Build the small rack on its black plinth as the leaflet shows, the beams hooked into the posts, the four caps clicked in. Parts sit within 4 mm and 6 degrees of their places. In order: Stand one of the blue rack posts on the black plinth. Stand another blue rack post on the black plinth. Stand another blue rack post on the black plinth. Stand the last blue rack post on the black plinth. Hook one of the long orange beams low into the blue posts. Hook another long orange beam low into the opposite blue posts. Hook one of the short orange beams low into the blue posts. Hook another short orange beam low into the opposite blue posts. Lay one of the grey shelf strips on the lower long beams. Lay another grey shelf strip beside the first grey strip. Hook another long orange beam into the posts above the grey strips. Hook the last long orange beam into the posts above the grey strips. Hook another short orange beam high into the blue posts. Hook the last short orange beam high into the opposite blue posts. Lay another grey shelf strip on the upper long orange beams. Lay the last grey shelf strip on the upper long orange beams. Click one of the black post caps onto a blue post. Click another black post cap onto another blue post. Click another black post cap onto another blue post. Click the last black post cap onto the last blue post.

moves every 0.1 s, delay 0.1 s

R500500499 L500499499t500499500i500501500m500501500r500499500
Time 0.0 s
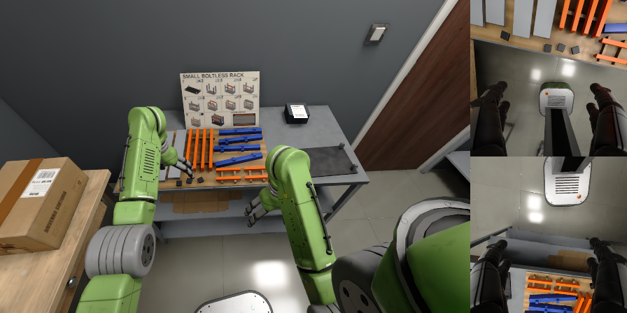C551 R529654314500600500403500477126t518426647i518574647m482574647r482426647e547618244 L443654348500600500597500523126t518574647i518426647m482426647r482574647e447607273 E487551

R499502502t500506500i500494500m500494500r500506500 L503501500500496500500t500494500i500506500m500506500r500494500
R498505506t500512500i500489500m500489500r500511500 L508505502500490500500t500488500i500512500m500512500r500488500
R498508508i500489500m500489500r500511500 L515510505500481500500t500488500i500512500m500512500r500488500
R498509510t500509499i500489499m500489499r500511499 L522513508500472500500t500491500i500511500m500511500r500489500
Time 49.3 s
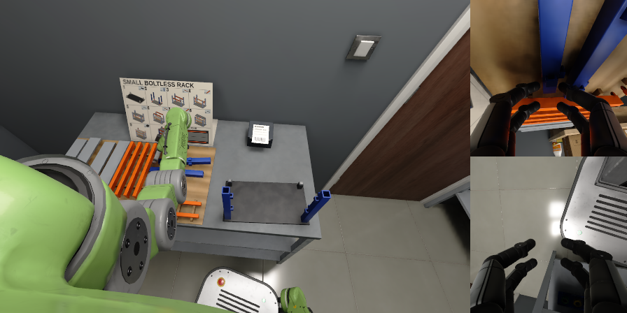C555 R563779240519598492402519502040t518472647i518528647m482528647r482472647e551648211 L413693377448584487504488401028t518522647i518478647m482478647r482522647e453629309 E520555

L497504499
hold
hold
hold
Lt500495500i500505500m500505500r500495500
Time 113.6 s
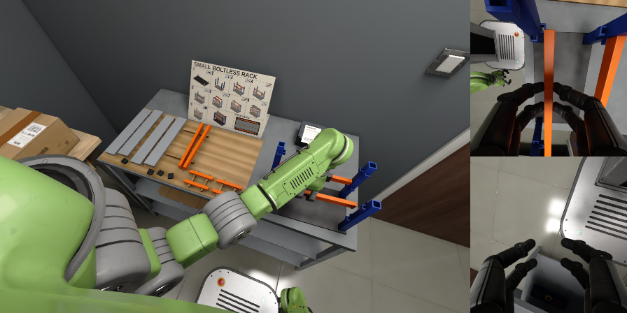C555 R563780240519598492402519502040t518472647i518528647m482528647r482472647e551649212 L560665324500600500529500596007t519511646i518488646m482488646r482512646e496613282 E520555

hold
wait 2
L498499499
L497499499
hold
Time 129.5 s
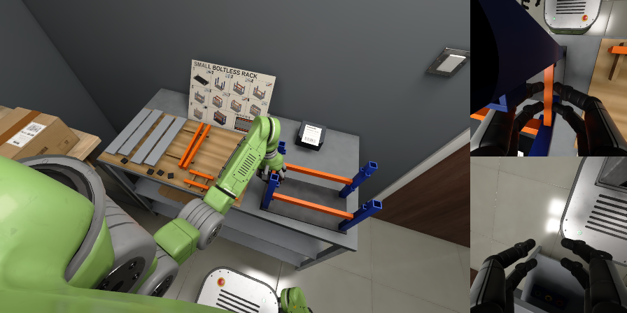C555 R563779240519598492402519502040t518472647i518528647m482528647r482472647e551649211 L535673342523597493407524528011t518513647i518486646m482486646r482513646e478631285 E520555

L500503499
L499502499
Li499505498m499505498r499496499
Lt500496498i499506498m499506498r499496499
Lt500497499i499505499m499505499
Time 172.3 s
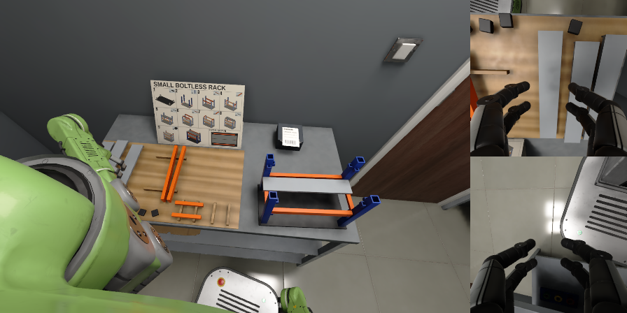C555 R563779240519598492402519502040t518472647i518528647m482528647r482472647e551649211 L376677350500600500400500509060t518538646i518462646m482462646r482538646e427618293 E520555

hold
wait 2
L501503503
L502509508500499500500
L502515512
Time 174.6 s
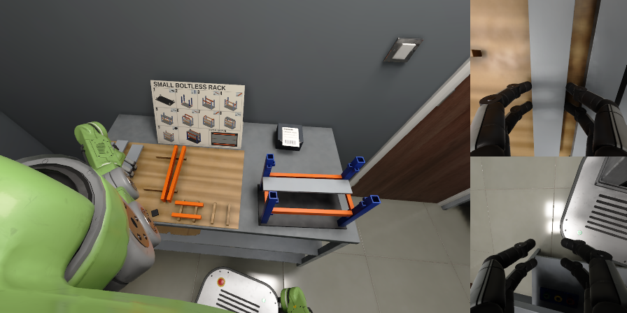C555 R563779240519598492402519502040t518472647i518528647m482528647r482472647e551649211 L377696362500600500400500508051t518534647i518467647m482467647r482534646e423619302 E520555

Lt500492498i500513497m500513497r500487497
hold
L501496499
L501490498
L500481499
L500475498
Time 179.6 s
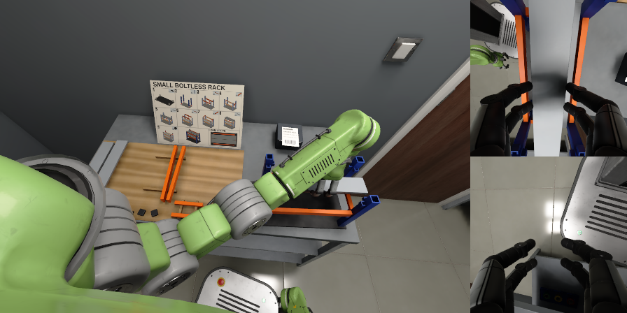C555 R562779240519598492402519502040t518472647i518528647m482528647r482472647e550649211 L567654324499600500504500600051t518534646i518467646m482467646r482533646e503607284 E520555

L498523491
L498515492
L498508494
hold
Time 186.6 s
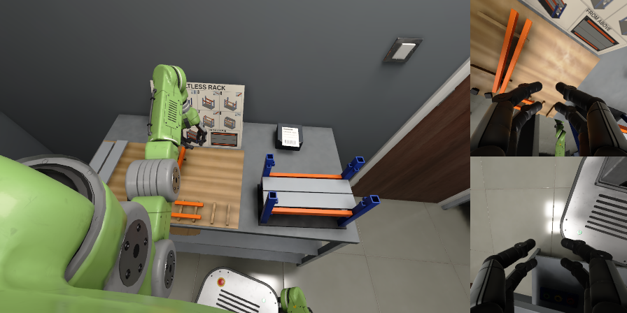C555 R563779240519598492402519502040t518472647i518528647m482528647r482472647e551649211 L455655370515598491594489533020t518518647i518482646m482482647r482518646e454602299 E520555

L446523503507517497500
L448523503507516498500
L454521502507514498500
L461520502507512499500
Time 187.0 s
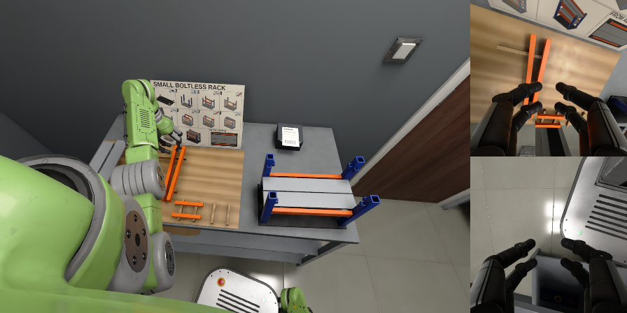C555 R563779240519598492402519502040t518472647i518528647m482528647r482472647e551649211 L433665372519598496598482508020t518518647i518482646m482482647r482518646e444605300 E520555

L473520501505509499500
L484520501503506500500
L494516500
L500511499
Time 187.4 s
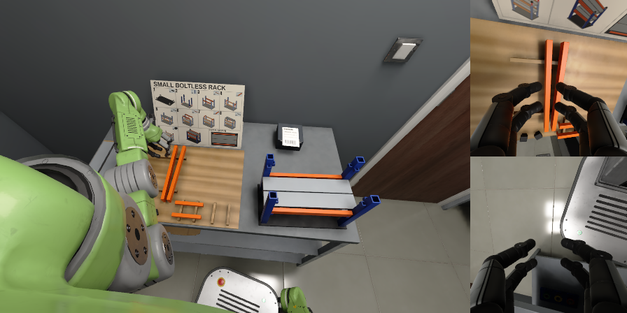C555 R563779240519598492402519502040t518472647i518528647m482528647r482472647e551649211 L424674372519598499598480497020t518518647i518482646m482482647r482518646e441608302 E520555

L503506498501500500500
hold
hold
hold
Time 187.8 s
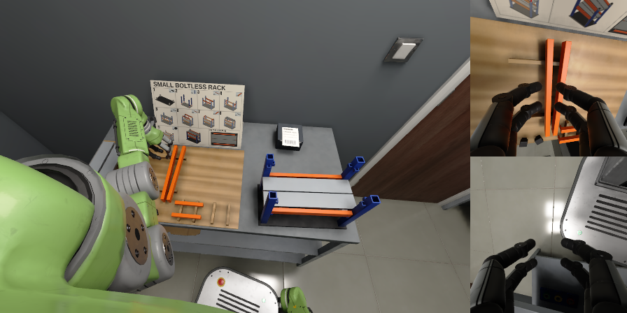C555 R563779240519598492402519502040t518472647i518528647m482528647r482472647e551649211 L425675372520598499598480497020t518518647i518482646m482482647r482518646e441610301 E520555

hold
hold
L501499499
L502499499
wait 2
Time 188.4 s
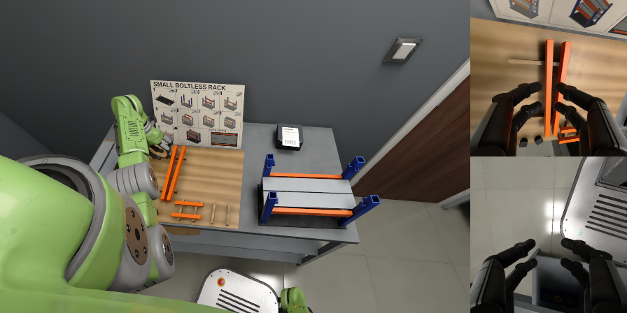C555 R563779240519598492402519502040t518472647i518528647m482528647r482472647e551649211 L425676372520598499598480497020t518518647i518482646m482482647r482518646e441610301 E520555

hold
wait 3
L501504498
L503511498
L504517499
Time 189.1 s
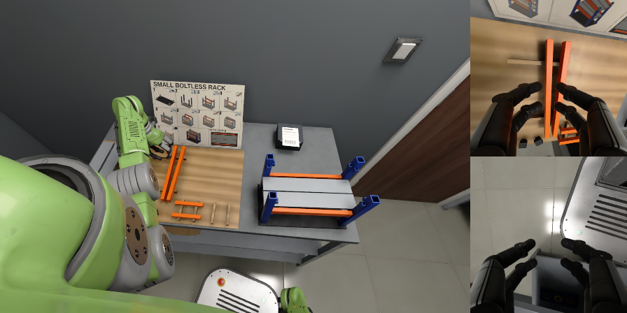C555 R563779240519598492402519502040t518472647i518528647m482528647r482472647e551649211 L426678372519598499598481497020t518518647i518482646m482482647r482518646e441611301 E520555

L505521499
L505520499
L504517499501500501500
L503514499
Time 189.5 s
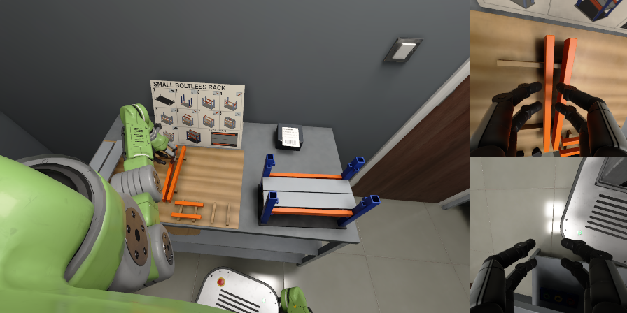C555 R563779240519598492402519502040t518472647i518528647m482528647r482472647e551649211 L427687372519598499598481497020t518518647i518482646m482482647r482518646e442614301 E520555

L503513498
L503510499
L503508499
hold
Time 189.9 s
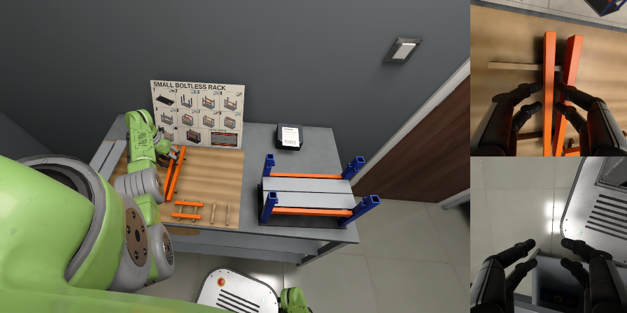C555 R563779240519598492402519502040t518472647i518528647m482528647r482472647e551649211 L428692373519598500598481497020t518518647i518482646m482482647r482518646e442617301 E520555

L500501498
hold
hold
Lt500497500i500503500m500503500r500498501
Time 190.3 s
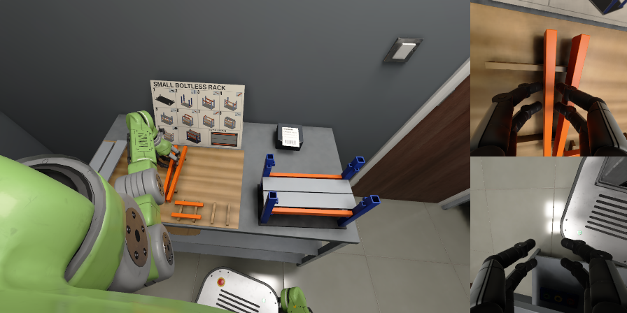C555 R563779240519598492402519502040t518472647i518528647m482528647r482472647e551649211 L428692372519598500598481497020t518518647i518482646m482482647r482518646e442617301 E520555

L501499499t500494500i500505500m500505500r500496500
Lm500505500
Lt500494500i500505500m500505500r500495500
Lt500499500i500501500m500501500r500495500
Lr500495500
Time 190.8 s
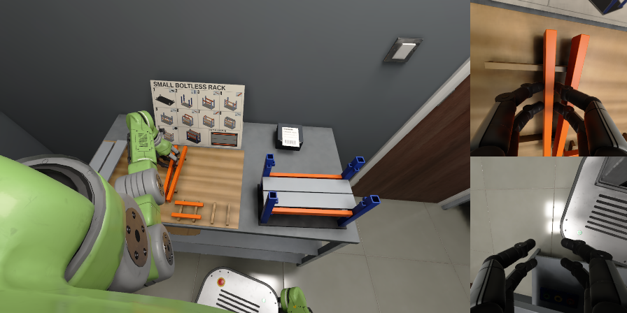C555 R563779240519598492402519502040t518472647i518528647m482528647r482472647e551649211 L428692372519598500598481497012t518513648i518485647m482485647r482514647e442617301 E520555

Lt500495498i500505498m500505498r500497498
Lt500491497i500511496m500511496r500493497
L500499499t500489495i500515493m500516493r500488494
Li500515494
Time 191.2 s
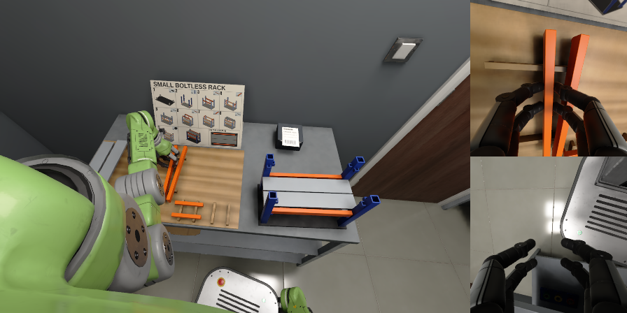C555 R563779240519598492402519502040t518472647i518528647m482528647r482472647e551649211 L428692372519598500598481497010t518512647i518486647m482486647r482513646e442617301 E520555

L500498499r500488495
L500492499t500490496m500514494
L501486499
L501479498
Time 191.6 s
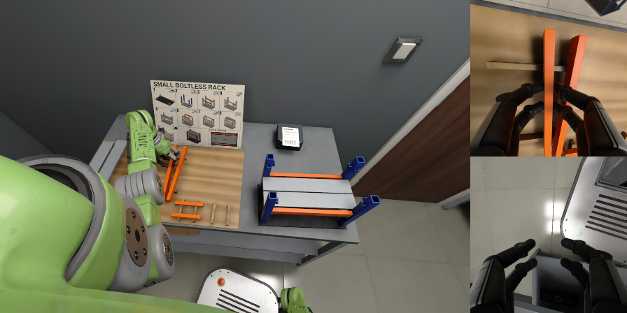C555 R563779240519598492402519502040t518472647i518528647m482528647r482472647e551649211 L428690372519598500598481497009t518512646i518486646m482487646r482512646e443616300 E520555

L502473499
L508468501499497500500
L517465505498494500500
L533470510497487501500
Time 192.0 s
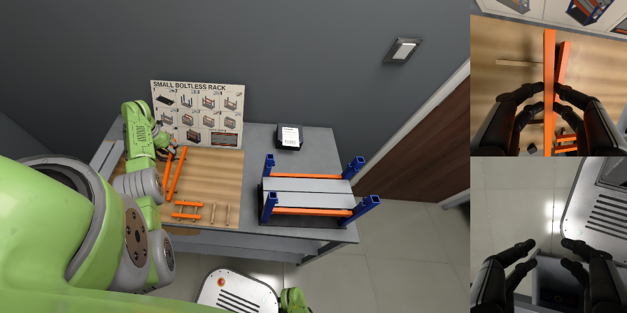C555 R563779240519598492402519502040t518472647i518528647m482528647r482472647e551649211 L432677373518598500598482502009t518512647i518486646m482487646r482512646e444612300 E520555

L548477515496481502500
L556479515495478503500
L558478513495477503500
L559476509496476502500
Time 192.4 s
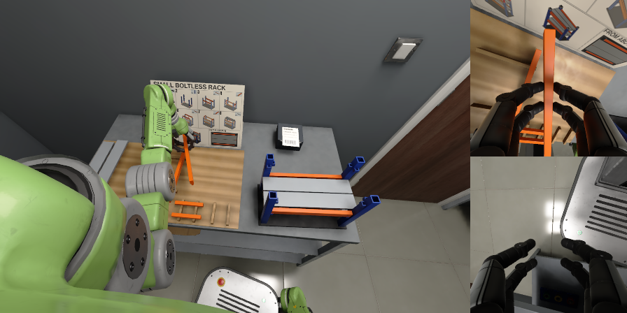C555 R563779240519598492402519502040t518472647i518528647m482528647r482472647e551649211 L454668380514599499593487533009t518512647i518486646m482487646r482512646e453610304 E520555

L559475506497476502500e524491507
L556474503498478503500e524490506
L555475500498479503500e524490506
L555475497499479502500
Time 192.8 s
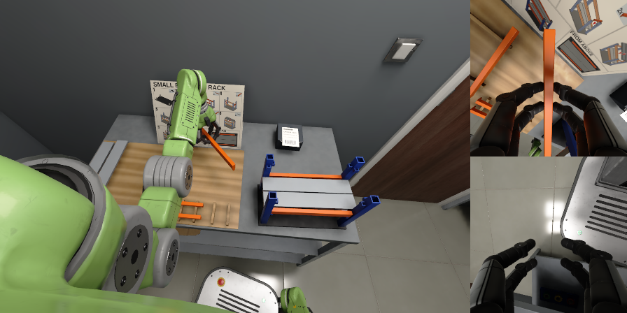C555 R563779240519598492402519502040t518472647i518528647m482528647r482472647e551649211 L479657382510600500577493564009t518512647i518486646m482487646r482512646e464606306 E520555

L557474494499478502500
L557473490499479502500
L556473486500480502500
L555474483500481502500
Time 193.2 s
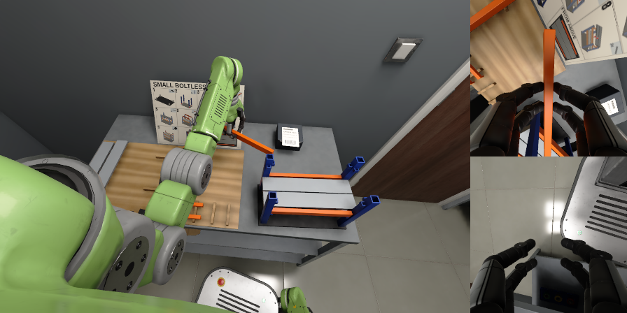C555 R563779240519598492402519502040t518472647i518528647m482528647r482472647e551649211 L504646378506600502553496585009t518512647i518486646m482487646r482512646e475603306 E520555

L555474480500481502500
L554475476501482501500
L552476473502484501500
L548478471501486501500e524487489
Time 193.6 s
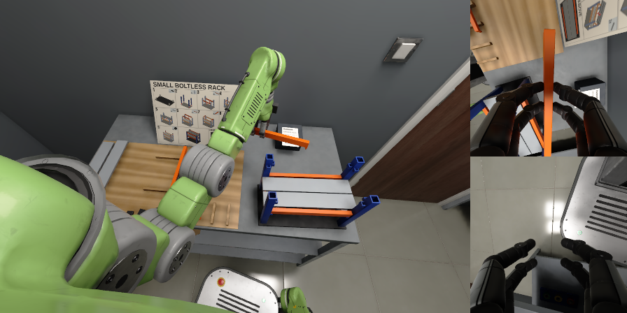C555 R563779240519598492402519502040t518472647i518528647m482528647r482472647e551649211 L528636369502600505529495596009t518511647i518486646m482487646r482512646e487598304 E520555

L544481469501488500500e521486487
Re500501498 L540484466501489500500e518486484
L537486463501491500500e517488482
L533487463501493499500e514490483
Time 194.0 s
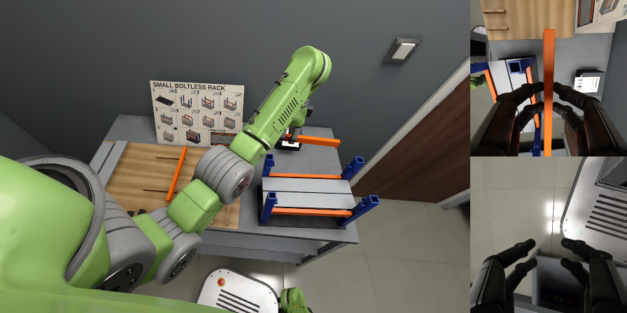C555 R563779240519598492402519502040t518472647i518528647m482528647r482472647e551649211 L546629355500600507512493599009t518511646i518486646m482487646r482512646e496592297 E520555

L529490467501494499500e512491485
Re500501499 L521499475501495500500e510497489
L514506483500497500500
L506510491
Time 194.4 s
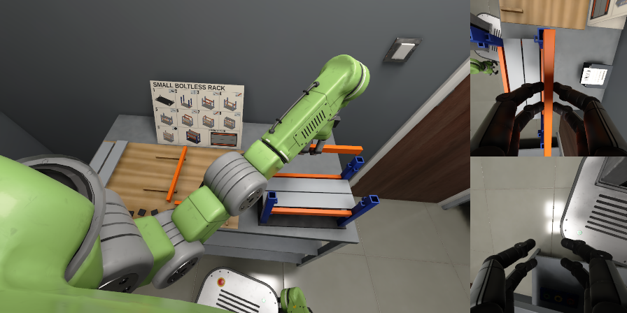C555 R562779240519598492402519502040t518472647i518528647m482528647r482472647e550649211 L556628344499600508505492600009t518511646i518486646m482487646r482512646e500591292 E520555

L501510497500500499500
L498506499
L498501499500500499500
hold
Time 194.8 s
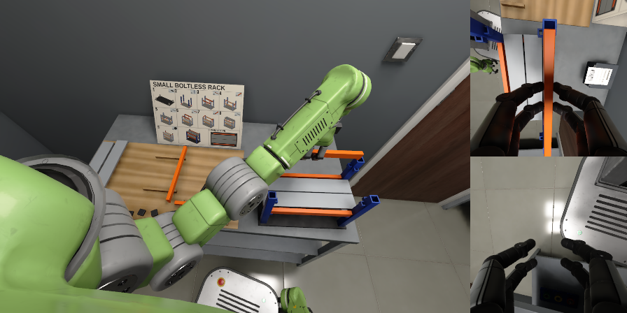C555 R563779240519598492402519502040t518472647i518528647m482528647r482472647e551649211 L557631343499600508504492600009t518511646i518486646m482487646r482512646e500593291 E520555

hold
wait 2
L498499500
L497499500
hold
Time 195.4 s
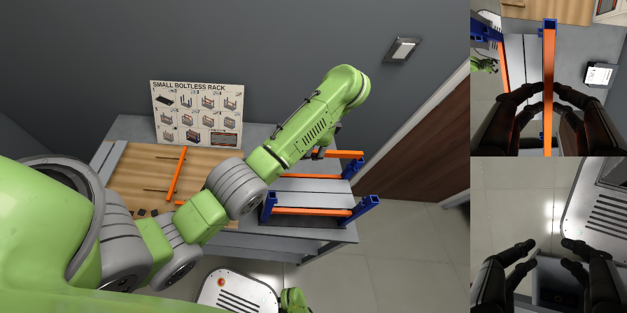C555 R562779240519598492402519502040t518472647i518528647m482528647r482472647e550649211 L557631343500600508504492600009t518511646i518486646m482487646r482512646e500593292 E520555

hold
hold
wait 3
L498501500502500499500
L498503501503501498500
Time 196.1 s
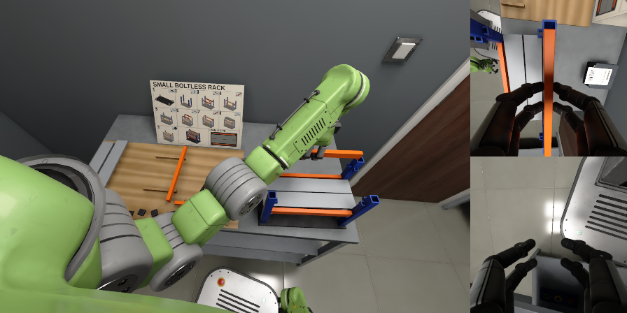C555 R562779240519598492402519502040t518472647i518528647m482528647r482472647e550649211 L557631343500600509504491600009t518511646i518486646m482487646r482512646e500594291 E520555

L499506501
L499508500501500499500
L499511499
L499512499
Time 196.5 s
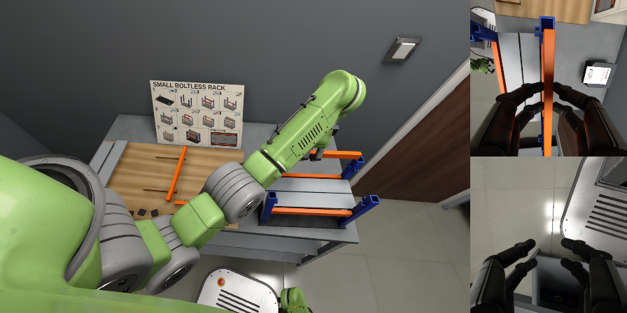C555 R563779240519598492402519502040t518472647i518528647m482528647r482472647e551649211 L557635344501599511505489599009t518511646i518486646m482487646r482512646e499598291 E520555

L499512500
L498512499
L498510499
L499508499
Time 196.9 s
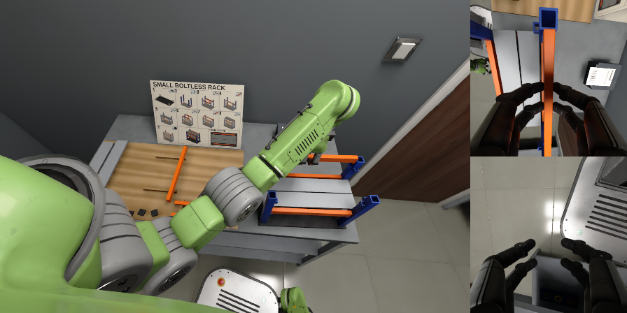C555 R562779240519598492402519502040t518472647i518528647m482528647r482472647e551649211 L556641344501599511505489599009t518511646i518486646m482487646r482512646e498602290 E520555

L499506499
L499506499
L499506499
L499505499
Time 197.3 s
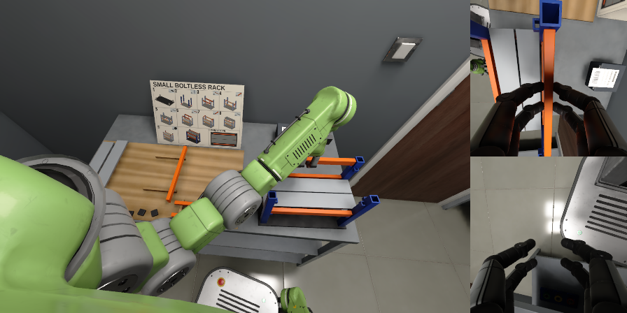C555 R563779240519598492402519502040t518472647i518528647m482528647r482472647e551649211 L557644344501599511505489599009t518511646i518486646m482487646r482512646e498604290 E520555

hold
L498501499t500491497i500515494r500488495
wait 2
Lt500496498i500508497m500507497r500494497
Lt500500499i500501500m500501500r500499500
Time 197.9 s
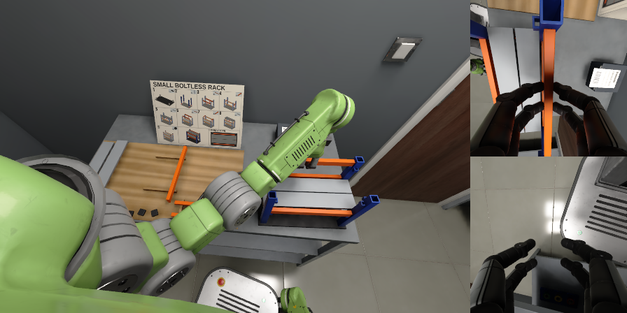C555 R563779240519598492402519502040t518472647i518528647m482528647r482472647e551649211 L557645344502599511505489599011t518513647i518486647m482486647r482513646e498604290 E520555

Lt500501500i500499500m500499500r500501500
L499501500t500501500i500498500m500498500r500501500
Lt500502500i500498500m500498500r500502500
Lt500503500i500497500m500497500r500503500
Lt500507500i500493500m500493500r500507500
Li500494500m500494500
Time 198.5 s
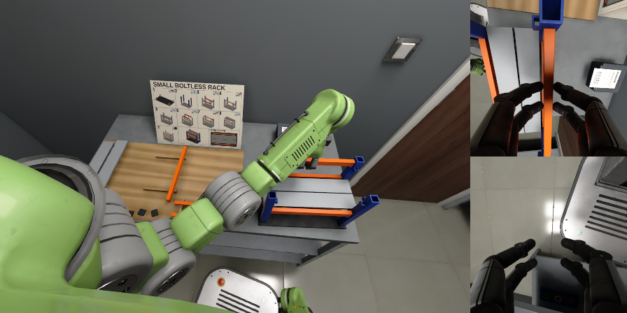C555 R563779240519598492402519502040t518472647i518528647m482528647r482472647e551649211 L557645344502599511505489599016t518515647i518483647m482483647r482516646e498605290 E520555

Li500497500m500497500
hold
L499496499
L499490499
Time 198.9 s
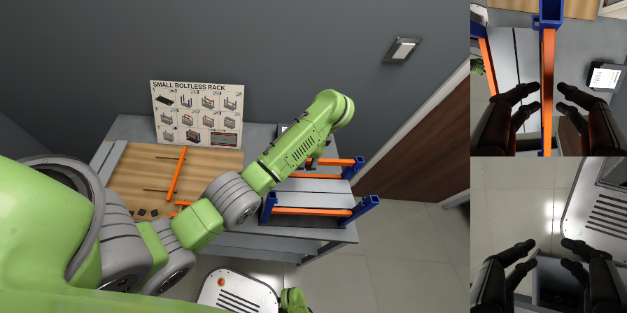C555 R563779240519598492402519502040t518472647i518528647m482528647r482472647e551649211 L557645344502599511505489599026t518521647i518479647m482479647r482521646e498604290 E520555

L499481499
L499472499
L495472505500498500500t500498499i500502499m500502499r500499500
L488479515500494500500t500495499i500507498m500507498r500494499
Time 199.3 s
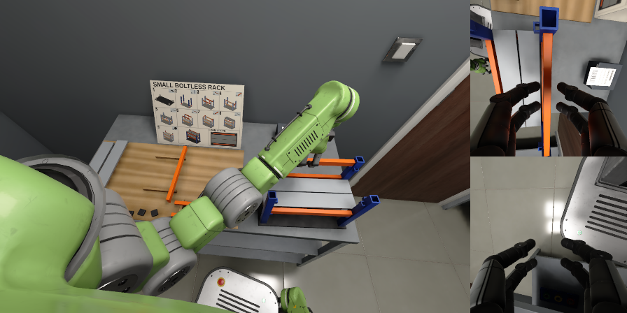C555 R563779240519598492402519502040t518472647i518528647m482528647r482472647e551649211 L556636344502599511505488599026t518521647i518479647m482479647r482521646e499598291 E520555

L479490526500489500500t500498500i500502500m500502500r500499500
L472501535499484500500t500499500i500502500m500502500r500498500
L467508539499481500500t500501501i500499501m500498501r500501501
L465511538500481499500
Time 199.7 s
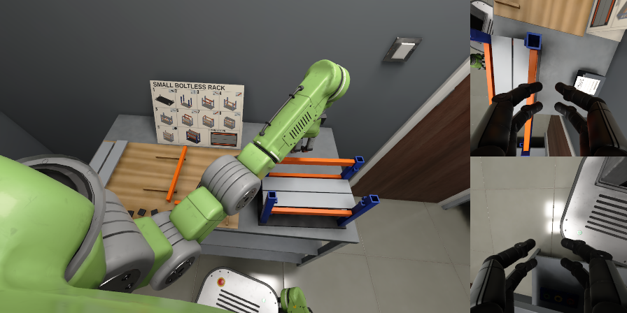C555 R562779240519598492402519502040t518472647i518528647m482528647r482472647e551649211 L547634357499599510485490598019t518518646i518482646m482483646r482518646e496597299 E520555

L466513532500482499500
L469513526500483499500
L473513521500485499500
L478512515500487500500
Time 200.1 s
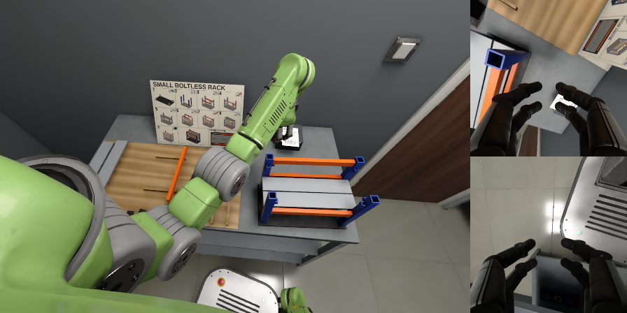C555 R563779240519598492402519502040t518472647i518528647m482528647r482472647e551649211 L533640370498600509459491591020t518518647i518482647m482482646r482519647e491601305 E520555

L484511511500490500500
L489508507500493500500
L492505503500495500500
hold
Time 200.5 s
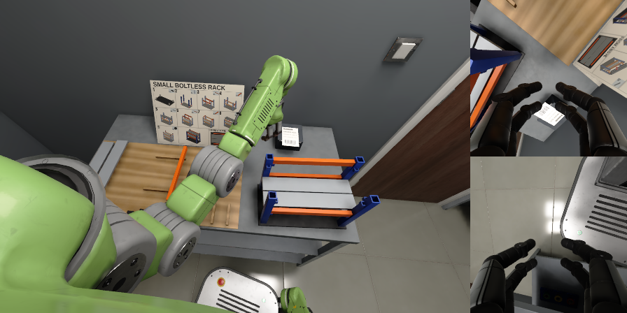C555 R563779240519598492402519502040t518472647i518528647m482528647r482472647e551649211 L527644375497600508447492585020t518518647i518482647m482482646r482519647e489603307 E520555

L499500499
hold
hold
hold
B499500501
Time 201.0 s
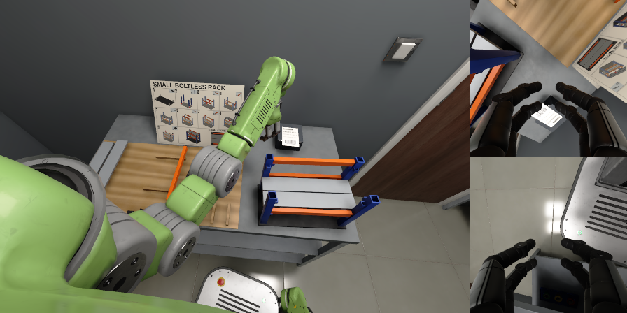C555 R563779240519598492402519502040t518472647i518528647m482528647r482472647e551649211 L526645375497600508446492584020t518518647i518482647m482482646r482519647e489603307 E520555

B492501508
B478502522
B462503537
B451503548
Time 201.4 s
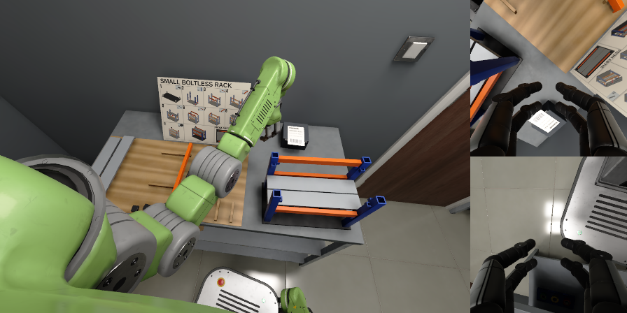C556 R561779237518598491402519502040t518472647i518528647m482528647r482472647e549648207 L525645373497600507446492584020t518518647i518482647m482482646r482519647e486603303 E520555

B445503553
B445503553
B450503548
B462503538
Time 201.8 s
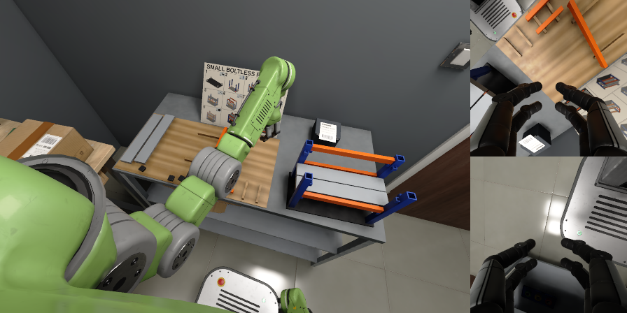C555 R564779241520598493402520502040t518472647i518528647m482528647r482472647e553649213 L527644376498600509446492584020t518518647i518482647m482482646r482519647e491603309 E520555

B476502525
B491500511
hold
hold
